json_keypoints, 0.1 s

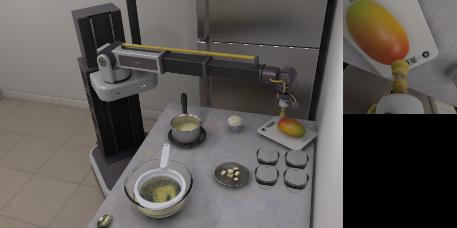R 806 524 111, 0 0 -100, 0 -100 0, 40. Camera 1809 -412 1031, -77 31 -56, 42 90 -8
{"arm": {"points": [806.4, 523.7, 230.8, 806.5, 553.7, 110.8, 806.5, 493.7, 110.8]}}

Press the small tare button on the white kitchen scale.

{"arm": {"points": [771.5, 487.8, 215.6, 771.5, 517.8, 95.6, 771.5, 457.8, 95.6]}}
